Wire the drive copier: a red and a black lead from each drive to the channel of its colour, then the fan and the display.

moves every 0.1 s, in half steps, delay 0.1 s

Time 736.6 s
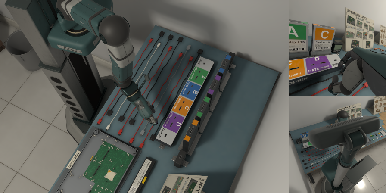C563 R488840393544590501522490403018t517524606i517570608m506544574e461710413

B500500511
B498500525
R503500501 B499500540
R504500502500500500500 B499500552
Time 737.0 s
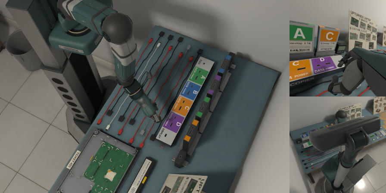C563 R493840400545589503528490405018t517524606i517570608m506544574e465710418

B499500562
B498500569
R500500500 B498500574
B498500575
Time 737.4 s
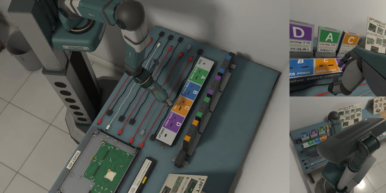C563 R506840421543589512547490412018t517524606i517570608m506544574e474710433

B499500574
B499500568
B498500560
B498500549
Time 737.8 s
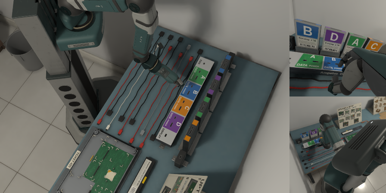C563 R515840444540589521563490423018t517524606i517570608m506544574e481710450

B499500538
B500500524
hold
R500500498
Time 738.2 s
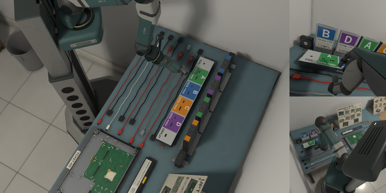C563 R517840454538589524569490429018t517524606i517570608m506544574e483710457

hold
hold
hold
E501503
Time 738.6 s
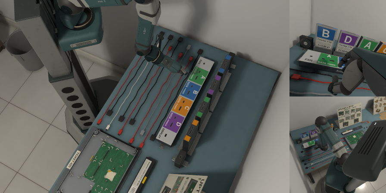C563 R517840453538589524569489428018t517524606i517570608m506544574e483710456

E504519
E508543
E512562
E511561
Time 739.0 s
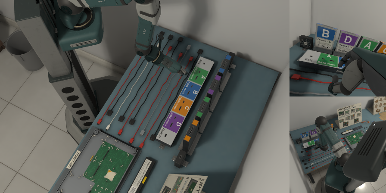C563 R517840453538589524569489428018t517524606i517570608m506544574e483710456

hold
hold
hold
hold
